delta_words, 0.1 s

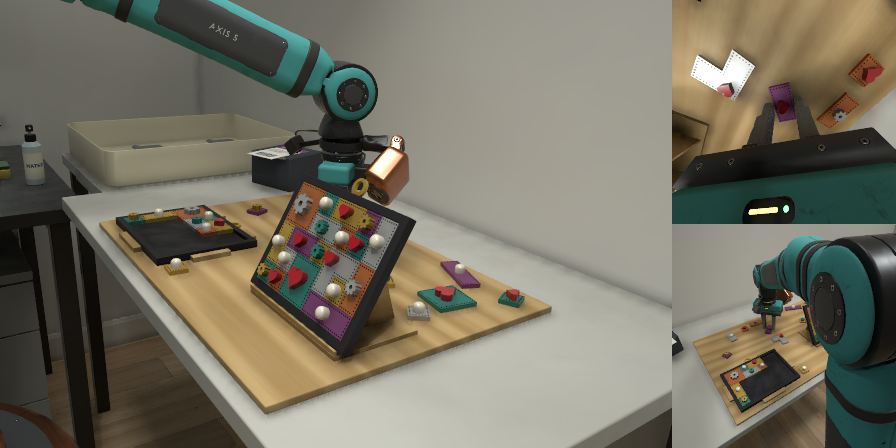R 16 323 919, 0 100 0, 24 0 97, 29. Camera 354, 1 32 95, 100 -3 0

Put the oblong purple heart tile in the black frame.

R right 0 tipaway 0 close 29
